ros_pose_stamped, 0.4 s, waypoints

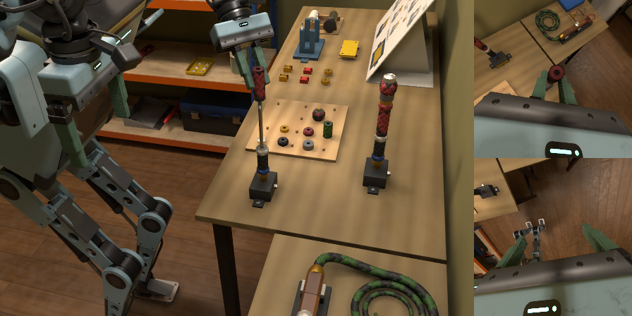R 382 -387 368, 0 0 -100, 0 -100 0, 110. L 518 -62 284, 42 -49 -76, -75 -66 0, 22. Base. Camera 750 -844 741, -27 74 -62, 95 29 -7
right_pose: {position: {x: 0.3818, y: -0.3869, z: 0.3681}, orientation: {x: -1.000, y: 0.000, z: 0.000, w: 0.000}}
right_gripper: {position: 0.1100}
left_pose: {position: {x: 0.5179, y: -0.0623, z: 0.2845}, orientation: {x: 0.855, y: -0.388, z: 0.314, w: 0.143}}
left_gripper: {position: 0.0223}
base: {forward: 0.0000, left: 0.0000, turn_left: 0.000}

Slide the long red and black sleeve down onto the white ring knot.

right_pose: {position: {x: 0.3819, y: -0.3868, z: 0.3682}, orientation: {x: -1.000, y: 0.000, z: -0.001, w: 0.000}}
left_pose: {position: {x: 0.5185, y: -0.0632, z: 0.2168}, orientation: {x: 0.855, y: -0.388, z: 0.313, w: 0.143}}
left_gripper: {position: 0.0003}
